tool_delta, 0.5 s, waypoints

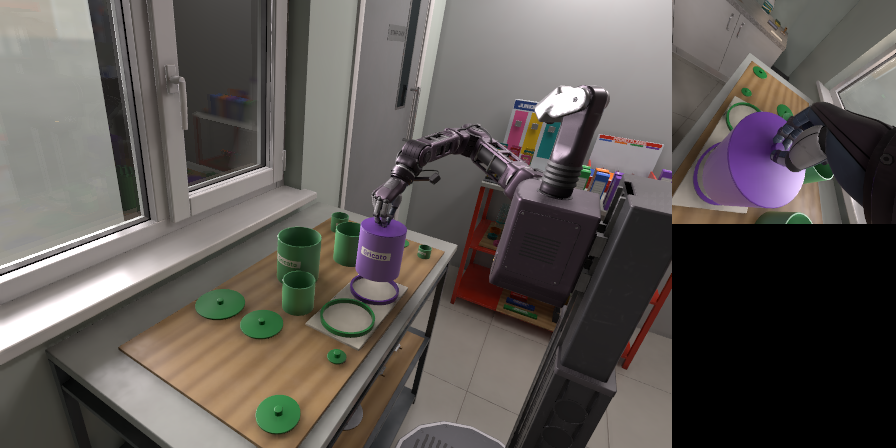R 169 437 942, -5 100 -5, -73 -7 -69, 8, tips 13 29 104, 20 49 105, 5 50 105, -9 36 47, -18 35 43. Base. Camera 667, 4 43 90, 100 -9 0

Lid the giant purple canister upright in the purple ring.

R504510520498500499492t501515495i498491497m500493497r500500500l500500500 B500500500
